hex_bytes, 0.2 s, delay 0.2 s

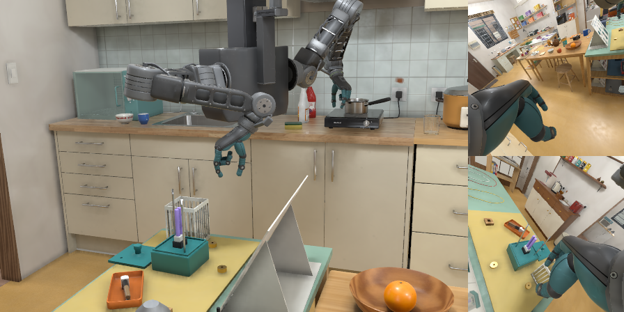R -26 385 1401, -1 100 0, -98 -1 -17, 25, tips 15 19 124, 15 74 125, 6 44 74, -10 40 66. L 470 312 2247, -15 98 -9, -47 0 88, 23, tips 15 -20 124, 15 -73 125, 7 -43 74, -10 -40 66. Base. Camera 644, -1 23 97, 100 3 0

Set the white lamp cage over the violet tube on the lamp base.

8018007FB800800800BCC800800800800800800800800800800800800800800800800800800C19800800800800800800800800800800800800847833797
